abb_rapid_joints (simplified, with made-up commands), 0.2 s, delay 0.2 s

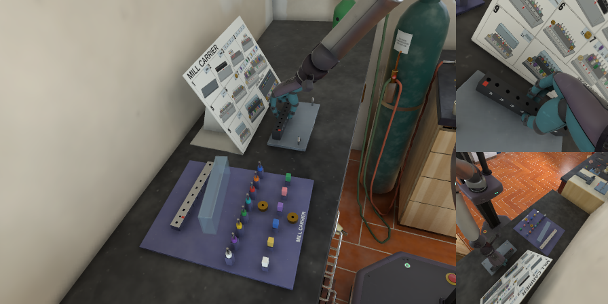R joints 36 51 8 93 74 15 -104, 589 -215 40, 1 1 -100, 100 4 1, 22, tips 15 27 124, 24 64 126, 6 65 125, -10 42 56, -22 42 51. Torso joints 748. Base. Camera 339 593 673, 38 -63 -68, -90 -41 -13
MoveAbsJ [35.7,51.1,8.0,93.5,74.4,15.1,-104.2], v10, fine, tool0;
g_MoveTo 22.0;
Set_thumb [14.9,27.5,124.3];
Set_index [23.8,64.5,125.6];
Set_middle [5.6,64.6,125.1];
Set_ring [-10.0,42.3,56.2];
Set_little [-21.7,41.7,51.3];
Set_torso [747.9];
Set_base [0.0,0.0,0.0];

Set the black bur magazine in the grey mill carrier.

g_MoveTo 38.8;
Set_thumb [14.9,19.5,124.4];
Set_index [23.9,74.2,125.8];
Set_middle [5.6,73.3,125.3];
Set_ring [-10.0,41.3,60.2];
Set_little [-21.3,41.3,51.6];
Set_base [-0.2,-0.1,0.0];
